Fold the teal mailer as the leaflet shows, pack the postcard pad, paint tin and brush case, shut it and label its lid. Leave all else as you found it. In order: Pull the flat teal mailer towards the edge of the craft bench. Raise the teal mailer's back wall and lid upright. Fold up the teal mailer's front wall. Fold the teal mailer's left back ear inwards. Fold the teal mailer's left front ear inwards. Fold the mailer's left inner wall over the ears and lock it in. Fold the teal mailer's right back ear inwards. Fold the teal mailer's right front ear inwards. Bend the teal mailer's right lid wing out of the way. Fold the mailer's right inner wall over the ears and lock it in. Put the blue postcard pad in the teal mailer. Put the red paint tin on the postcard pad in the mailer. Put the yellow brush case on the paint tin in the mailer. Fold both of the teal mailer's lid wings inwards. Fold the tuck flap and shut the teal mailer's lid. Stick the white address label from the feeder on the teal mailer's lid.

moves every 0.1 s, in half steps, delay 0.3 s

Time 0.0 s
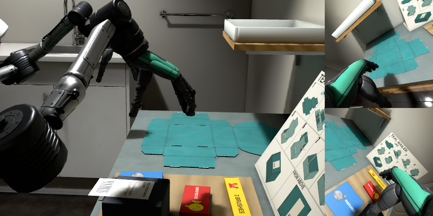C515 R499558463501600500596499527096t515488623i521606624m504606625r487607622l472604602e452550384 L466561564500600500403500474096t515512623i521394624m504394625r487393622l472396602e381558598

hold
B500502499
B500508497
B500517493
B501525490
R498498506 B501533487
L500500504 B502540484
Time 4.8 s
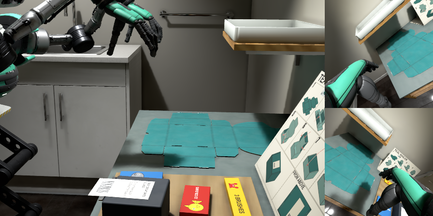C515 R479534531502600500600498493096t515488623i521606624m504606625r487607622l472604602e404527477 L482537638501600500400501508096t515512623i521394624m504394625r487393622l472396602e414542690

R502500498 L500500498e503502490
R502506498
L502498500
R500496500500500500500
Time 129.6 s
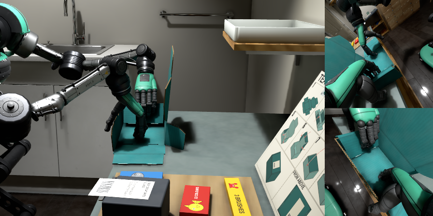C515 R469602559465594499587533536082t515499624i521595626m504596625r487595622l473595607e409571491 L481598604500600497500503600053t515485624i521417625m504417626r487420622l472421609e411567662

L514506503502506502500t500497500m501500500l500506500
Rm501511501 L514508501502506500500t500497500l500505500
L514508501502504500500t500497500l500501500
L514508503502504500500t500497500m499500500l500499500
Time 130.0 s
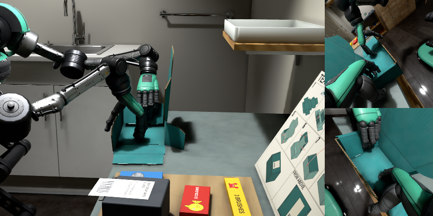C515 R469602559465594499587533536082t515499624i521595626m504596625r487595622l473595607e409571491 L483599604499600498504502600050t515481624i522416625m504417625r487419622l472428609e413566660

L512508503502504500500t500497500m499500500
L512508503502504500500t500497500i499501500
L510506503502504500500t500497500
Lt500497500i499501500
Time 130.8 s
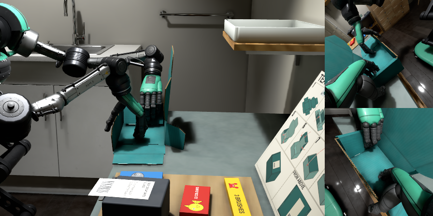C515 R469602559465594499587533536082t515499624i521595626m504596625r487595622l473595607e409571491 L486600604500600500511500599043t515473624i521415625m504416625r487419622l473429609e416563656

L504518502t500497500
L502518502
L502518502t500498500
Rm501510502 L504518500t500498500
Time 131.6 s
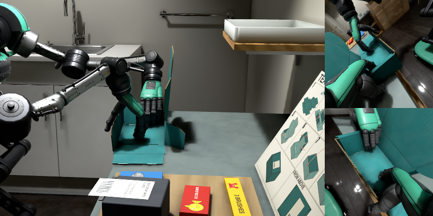C515 R469602559465594499587533536082t515499624i521595626m504596625r487595622l473595607e409571491 L486606604500600500510500599037t516468624i521415625m504416625r487419622l472428609e415565655

Lt500498500
Lt500498500
Lt500498500
Lt500498500
Lt500497500
hold
Lt500497500
L504504500t500498499i500503500m500501500l500491500
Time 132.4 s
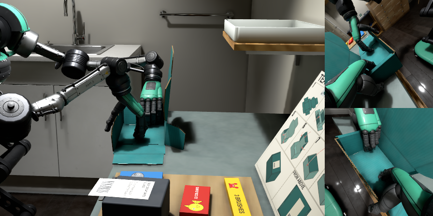C515 R469602559465594499587533536082t515499624i521595626m504596625r487595622l473595607e409571491 L486606604500600500510500599032t515463624i521415625m504416625r487419622l472428609e415565655

Rm500510502 L504502498t502485494i500510500m500505500r500502500
L502500496t503473487i499517499m500509499r500504499
Lt504468482i499520497m500510498r500505499
Lt504470483r500505499l500501500
Rt500499500 Lt504469483i500518497m501507498r500504500l500503500
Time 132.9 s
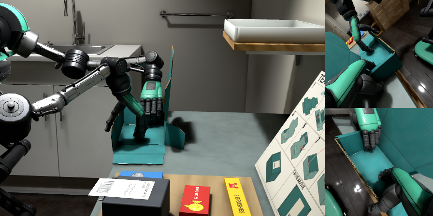C515 R469602559465594499587533536081t515499624i521595626m504595625r487595622l473595607e409571491 L486606605500600500510500599025t515459624i521419625m504420625r487421622l473420609e415565655

Lm501506499r500504500
Rm502511502 Ll500503500
Rt500501500 Lr500501500
Rm502512501 Lr500499500
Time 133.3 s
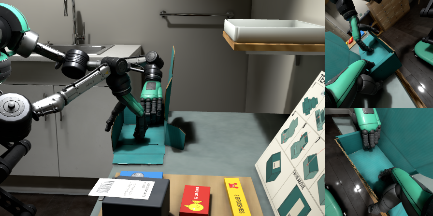C515 R469602560465594499587533536082t515498624i521595626m503595625r487595622l473595607e409571491 L486606605500600500510500600019t515457623i521422625m504423624r487425621l473421609e415565655

Ll500499500
hold
Lr500501500
hold
hold
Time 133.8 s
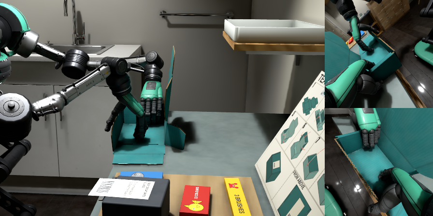C515 R469602559465594499587533536082t515498624i521595626m504595625r487595622l473595607e409571491 L486606605500600500510500600018t515456623i521424625m504425624r487425621l473422609e415565655

R494518500499502514500t500504500i500497500m501502502r500497500l500497501 L502500492496500500500
R498504502499506514500t500505500i500496500m500496501r500495500l500496502 L502500494492500500500
R502492502499508514500t500505500i500496500m500495500 L502498494490502499500t504470484i499515497m500505499r500503500l500503500
R502476504500506508500t500499500i500496500m500496500r500497500 L500498496492502500500t505473485r500504500
R498448500502504496500t500513501i500495501r500497500l499499500 L500498500492500500500t504477488i499517497m500506499r500505499
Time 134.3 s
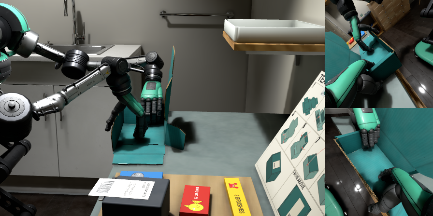C515 R469602559462593500587535534078t515501624i521593626m504594626r487593622l473591608e410571491 L486606605500600497509503600015t515454622i521424625m504425624r487426621l473422609e415566656

R488428499505500486500t501528498i500487500m500494499r500499500l499500500e501482478 L500500504492500500500m500507499r501505499
R482428499509498478500t502534496i499485499m500493499e490486467 Li500516496l500501500
R480440503514492473500t500491499i500504499m500501500r500501500 Lt504478489i500516497m500506499r500504500l500503500
R483462513513476475500m500504501
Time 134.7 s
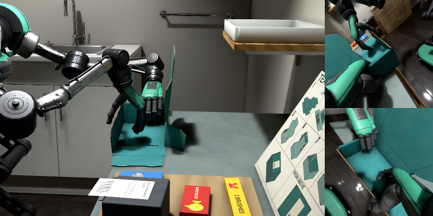C515 R469594560463593502588535531066t515507625i521588626m504590626r487589622l473590609e411570492 L487606604499600491510509599007t515449620i521426625m504427624r487429621l473425609e414566656

R489480523511460481500 Lt504477488i500514497r500504500l500503500
R494488534509452486500 Lt504476488i500515496m500505499r500504499l500502500
R496492536507450488500t500497500
R496494540507450488500
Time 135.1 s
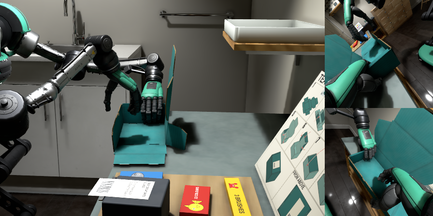C515 R466583562480598507588515544064t515509624i521588625m504589626r487590622l472591608e408568486 L487606605500600490510510599004t515448621i521429625m504430624r488431621l473427609e414566656

R493494546507452490500 L498498500t504476487i499517496m500506498r500505499l500502500
R493496560504458492500
R494500572504468494500
R496502576502482496500 Li499517495r500503499l500499500
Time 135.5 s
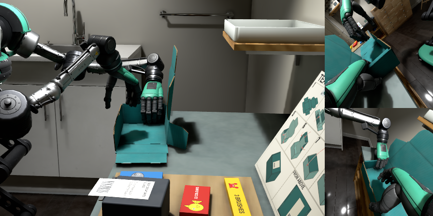C515 R465581571487599506564504577070t515504624i521589625m504590626r487590622l472591608e410568489 L487606605500600490510510599004t516447622i521428625m504430624r487432621l473429609e414566656

R496506576
R496510574 Lt503476487i500518495m500507498r501504499l499500500
R496512568
R498508542
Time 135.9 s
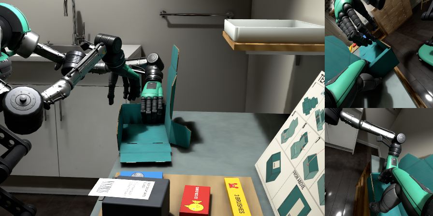C515 R465581585489599505551501586070t515504624i521589625m504590626r487590622l472591608e414568497 L487606605499600490510510599004t516447622i521428625m504430624r487432621l473430609e414566656

R499502514
hold
hold
hold
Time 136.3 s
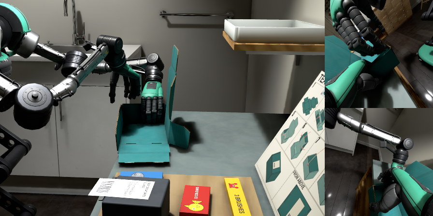C515 R464583597489599505551501586070t515504624i521589625m504590626r487590622l472591608e417568507 L487606605499600490510510599004t516448622i521428625m504430624r488432621l472430609e414566656

hold
R496498502 L498498500
R494496502 L496496500
hold
Lt503477488r500505498
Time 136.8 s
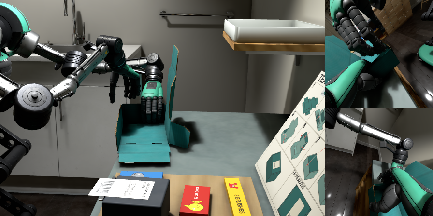C515 R464583596489599505551501586070t515504624i521589625m504590626r487590622l472591608e417568507 L487606605499600490510510599004t516448622i521428625m504430624r488432621l472430609e414566656

hold
hold
L500498498504500500500
L500498498510500501500
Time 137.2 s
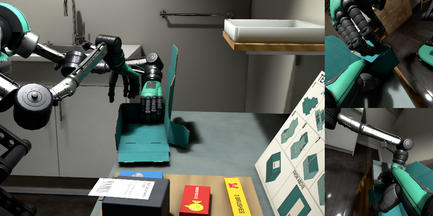C515 R463583597489599505551501586070t515504624i521589625m504590626r487590622l472591608e417568507 L486605605499600490510510599004t516448623i521428625m504430624r488432621l472430609e414566656

L498498498514500499500
L498498498512500499500
L500498498508500498500
Lt502475487i499520494m500508497l501502500
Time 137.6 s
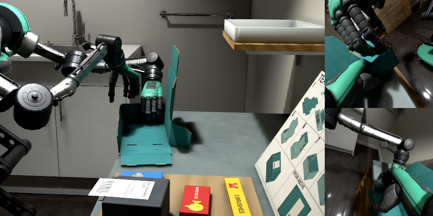C515 R463583597489599505551501586070t515504624i521589625m504590626r487590622l472591608e417568507 L486605605499600494510506599004t516448623i521428625m504430624r488433621l472430609e414566656

hold
hold
R497506488500494500500
R495512476500488500500
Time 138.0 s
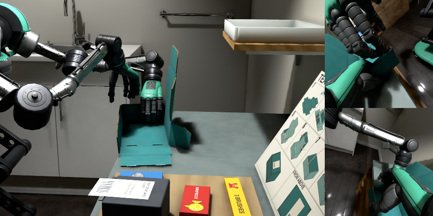C515 R463583597489599505551501586070t515504624i521589625m504590626r487590622l472591608e417568507 L486605604500600500510500599004t516448623i521429625m504431624r488433621l472430609e415565656

R497520476500490500500
R499522482502494500500
R498522492
R498518496
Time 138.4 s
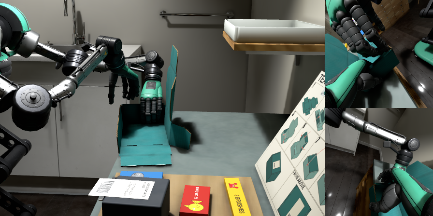C515 R463584594489599505547501588070t515504624i521589625m504590626r487590622l472591608e416569505 L486605604500600500510500599004t516448623i521429625m504431624r488433621l473432609e415565656

R498520496
R500524494
R502530492496500502500
R500530494
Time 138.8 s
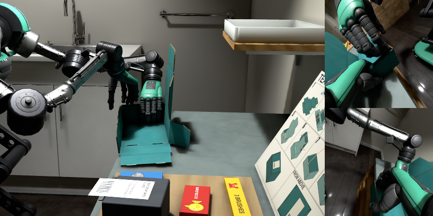C515 R463588592490599506545499589070t515504624i521589625m504589625r487590622l472591608e414571502 L486605604500600500510500599004t516448623i521429625m504431624r488433620l473432609e415565656

R500532494i499497500
R500536494m500505501
R504536494i497495501m500505500
Ri497494502
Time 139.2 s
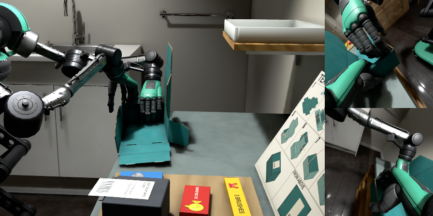C515 R463590591491599507545497589070t515504624i522592625m504586625r487590622l472591608e413572501 L486605604500600500510500599004t516448623i521429625m504431624r488433620l473432609e415565656

Ri496493502
Ri495491502m500504500
Ri495490501
Ri495489501
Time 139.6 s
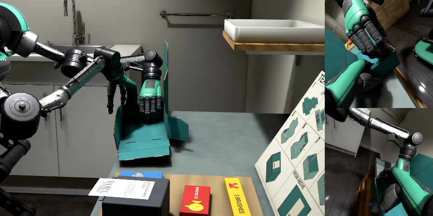C515 R462590591492599510544495590072t515504624i524594624m504589625r487590622l472591608e412573500 L486604604501600500510500599004t516449623i521429625m504431624r488434620l473432609e415565656

Ri494488501
R504536494i494487501
R504540494
R504542492i494486501 Lm500506499l500501500
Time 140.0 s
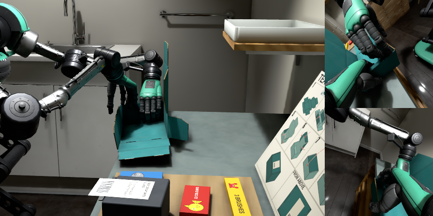C515 R462590591492599510544495590072t515504624i524594625m504589625r487590622l472591608e412573500 L486604604501600500510500599004t516449623i521429625m504431624r488434620l473432609e415565656

Ri493485501m501505500
hold
Ri493484501m502506500
Ri493483501
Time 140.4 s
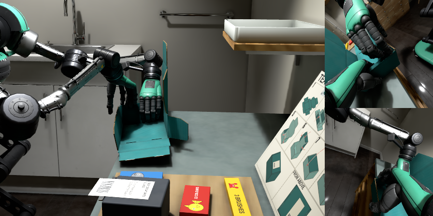C515 R462590591492599511544494590071t515504624i523593625m503588625r487590622l472591608e411574500 L486604604501600500510500599004t516449623i521429625m504431624r488434620l473432609e415565656

R508544494m502507501
R508548494i493482501
Rm502508500
Ri493482500m503509500 L504508502500500504500
R508548492i492481500m503510500
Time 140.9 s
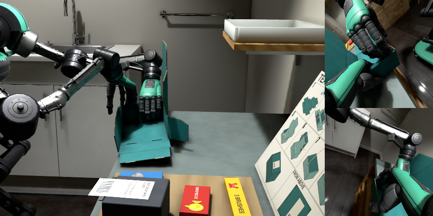C515 R462590591492599512543493590070t515504624i523592625m503587625r487590622l472591608e411574499 L486604604501600500510500599004t516449623i521429625m504431624r488434620l473433609e415565656

Rm503511500
R508548492i492481500
R508552492m504512500
R510556493i492480499m504513500
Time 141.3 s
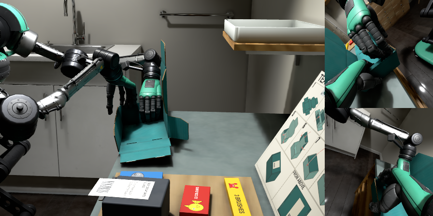C515 R462591591492599512543492590069t515504624i523591626m503586625r487590622l472591608e411574499 L486604604501600500510500599004t516449623i521429625m503432624r488434620l473433609e415565656

hold
Ri492479499m504514500 L506512500
Ri491479499m504515500
hold
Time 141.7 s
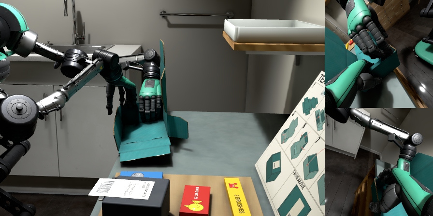C515 R461591591493599513543491590069t515504624i523591625m503586625r487590622l472591608e411574499 L485604604501600500510500599004t515449623i521430625m503432624r488434620l473433609e415565656

Ri491478499m505516500 Lt501477489i500517495m501504500r500502500
R510548493m505517500 Lt500484492i500513496m501502500r500501500l499499500
R510544493i491477499 Lt500488495i500510498m500500501
R510538493i491476499m505518500 Lt500491496i500508498m500499501r500500501
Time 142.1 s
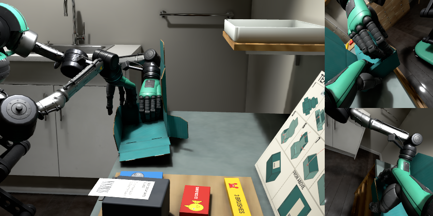C515 R462591591493599513543491590070t515504624i523591625m503586625r487590622l472591608e411574499 L486604604501600500510500599004t515449623i521430625m503432624r488434620l473433609e415565656

R508534492 Lt500492497i500506498m500498501
Ri491475499m506518500 Lt500494498i500505499
Rm506518499 Lt500495498i500504499
Ri491473498m507519499 Lt500496498m500498501
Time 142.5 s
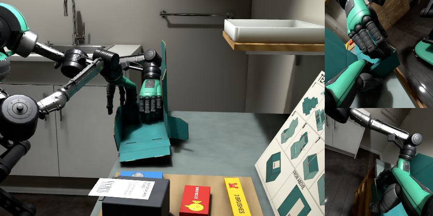C515 R462591591492599512543493590070t515504624i522592625m503587625r487590622l472591608e411574499 L486604604501600500510500599005t515450624i521429625m504432624r488434620l472432609e415565656

Lt500496499
R508536494i492472498 L504506502t500497499i500503500
Rm508520499 L504498500t500496499
Ri492471498 L504490500
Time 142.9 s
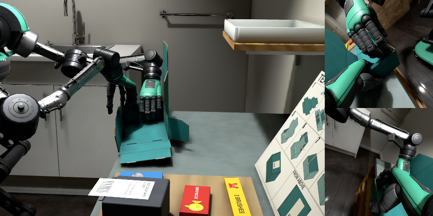C515 R462590591492599511544494590071t515504624i522592625m503587625r487590622l472591608e411574500 L486604604500600500510500599006t515450624i521428625m504431624r488433621l472432609e415565656

L504484500m500500501
Ri492471497m508522498 L506482500i500502499m500501500
Ri492471497m509523498 L506488500
Ri492470497
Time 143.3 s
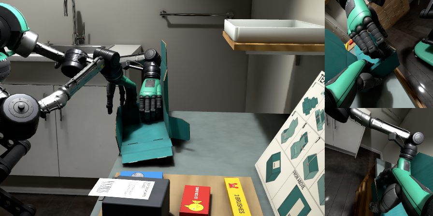C515 R462590591491599510543494590070t515504624i522592625m503587625r487590622l472591608e411574500 L485603604500600500510500599008t515451624i521428625m504429625r488433621l472432609e415565656

Rm509524498 L506500500i500503500
Rm509525498
Ri491470496
Ri491469496m509526497
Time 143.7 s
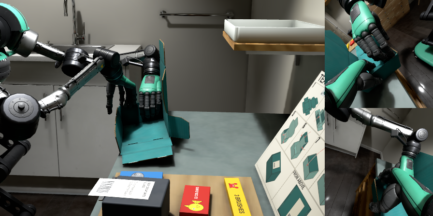C515 R461590591491599510543495590069t515504624i522591625m503586625r487590622l472591608e412574500 L485600605500600500510500599007t515451624i521428625m504430625r488433621l472432609e415564656

Rm510527497 L508504500
Rm510528497 L512506501
L512508499
Ri491468496m510529497 Lt499496498
L508506500t498496498
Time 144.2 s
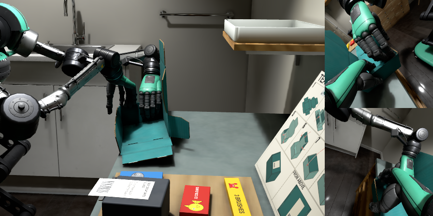C515 R461590591491599510543495590069t515504624i523591625m504586625r487590622l472591608e412573500 L485600605500600500510500599007t516451624i521428626m504430625r488433621l472432609e415564656

Rm510530496
Rm511531496
Lt498490497i500505499m500502500
Ri492467496m511532496 Lt499478491i500512497m500505499r500502500l500501500
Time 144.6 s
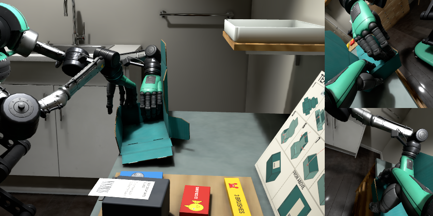C515 R462590591491599510543495590069t515504624i523591625m504586625r487590622l472591608e412573500 L486600604500600500510500599007t517451624i521429625m504430625r488434621l472432609e416563655

Lt502467482i500518495m501508498r500504499l500502500
Rm511533495 Lt502467481
Rm511534495 Li499518495r500504499
Ri492467495 Lt501469482m500508497
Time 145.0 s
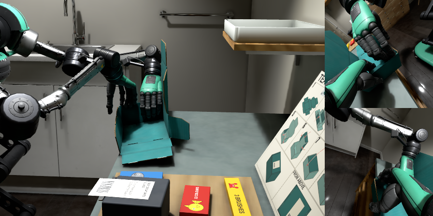C515 R462590591491599510544495590069t515504624i523591625m504586625r487590622l472591608e412573500 L486600604500600500510500599004t516450624i521429625m504431625r488434621l472432609e416563655

Rm511535494 Li499519494l500499500
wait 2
L506508498
L506514500
Ri492465495 L506518500
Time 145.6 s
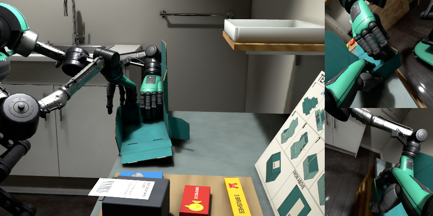C515 R462590591491599510544495590070t515504624i523592625m504587625r487590622l472591608e412573500 L486600605500600500511500599003t517449623i521430625m504432624r487435621l472433609e416563655

Rm512534494 L506522500
L506524500t500469483i499518495m500507498r501504499l500501500
L504528500
L504530500
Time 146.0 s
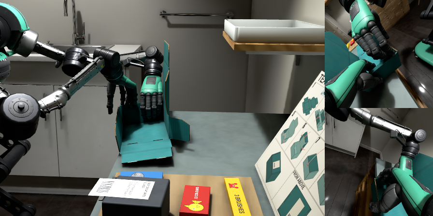C515 R462590591492599510544494590072t515504624i523594625m504589625r487590622l472591608e412573500 L487601604500600500510500599003t517449623i521430625m504432624r487435621l472433609e416563655

L502532500
Rm512531494 L502536500
Rm513530495 L502536500t504467481l500499500
L500534500
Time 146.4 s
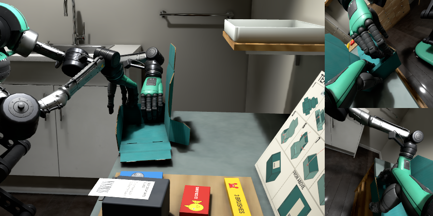C515 R463590590492599511545494589074t515504624i522596624m503591625r487590622l472591608e412573500 L487602604501600499510501599003t515449623i521430625m504432625r488434622l472434609e416564655

Rm514529495
L500534502
Rm515528495
hold
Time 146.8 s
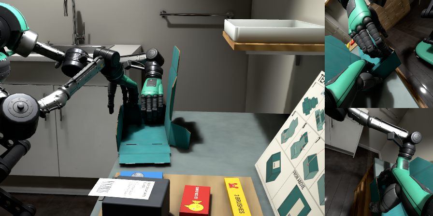C515 R463590590493599511546494589074t515504624i520597624m503591625r487590622l472591608e411573499 L487603604501600498510501599003t516449623i521430625m504432625r488434622l473433609e416564655

hold
Rm515527496 L500536500
Rm516527496 L500540500
Rm516526496
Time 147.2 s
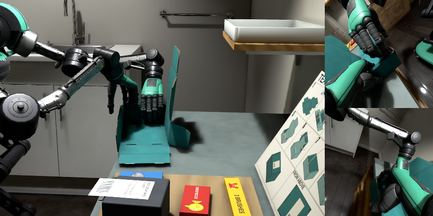C515 R463590590493599511546494589074t515504624i520596624m503591625r487590622l472591608e411573499 L487603604501600498510502599003t516448623i521430625m504432625r488434622l473433609e416564655

L500540502
hold
Rm515526497
R500538498
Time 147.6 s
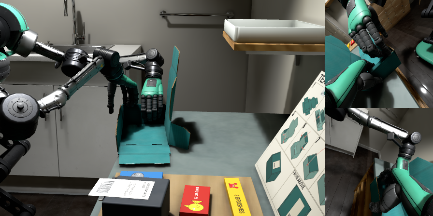C515 R463590590493599511546494589074t515504624i520596624m504590625r487590622l472591608e411573499 L487603604501600498510502599003t516448623i521430625m504431625r488434622l473433609e416564654

R500524498i496462496m514525497
R500510498
R500494500m513525498 L500534502
R498480500m513524498 L498528502
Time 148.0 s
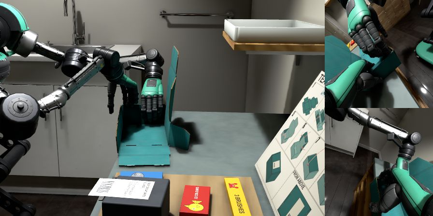C515 R463590590493599510545494589074t515504624i520596624m505590624r487590622l472591608e412573499 L487603604501600498510502599003t516448623i521429625m504431625r488434622l473433609e416564654

R498464498496500504500m512524498 L498524502
R492454492500506502500 L498518502
R480452473504524498500i497465496 L498514504
R469462450506542494500m513527497 L500516508
